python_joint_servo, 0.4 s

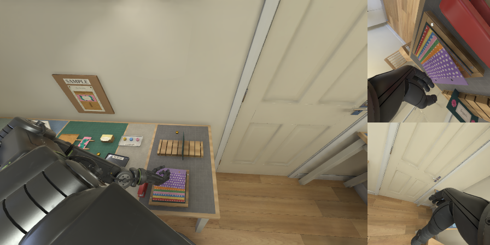R joints 30 115 -8 116 107 -66 23, 403 -400 543, 0 0 -100, 100 0 0, 81, tips 13 -10 103, 18 89 104, 3 90 105, -11 90 102, -24 88 86. L joints 2 80 -71 117 -88 -24 32, 326 284 102, 95 2 -32, 15 87 48, 14, tips 13 -26 104, 20 -53 105, 5 -52 105, -9 -34 55, -18 -33 50. Torso joints 869. Base. Head 33 46. Camera 119 44 740, 58 38 -72, 54 -84 0
right.servo_j([0.530, 2.002, -0.142, 2.031, 1.865, -1.158, 0.393])
right.gripper.move(0.081)
right.move_thumb(0.013, -0.010, 0.103)
right.move_index(0.018, 0.089, 0.104)
right.move_middle(0.003, 0.090, 0.105)
right.move_ring(-0.011, 0.090, 0.102)
right.move_little(-0.024, 0.088, 0.086)
left.servo_j([0.030, 1.398, -1.244, 2.045, -1.530, -0.424, 0.567])
left.gripper.move(0.014)
left.move_thumb(0.013, -0.026, 0.104)
left.move_index(0.020, -0.053, 0.105)
left.move_middle(0.005, -0.052, 0.105)
left.move_ring(-0.009, -0.034, 0.055)
left.move_little(-0.018, -0.033, 0.050)
torso.move(0.869)
base.move(0.000, 0.000, 0.000)
head.move(0.572, 0.802)

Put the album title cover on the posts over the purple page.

right.servo_j([0.530, 2.002, -0.142, 2.031, 1.864, -1.158, 0.394])
left.servo_j([0.092, 1.235, -1.166, 2.015, -1.136, -0.548, 0.686])
left.move_thumb(0.013, -0.025, 0.104)
left.move_little(-0.018, -0.033, 0.049)
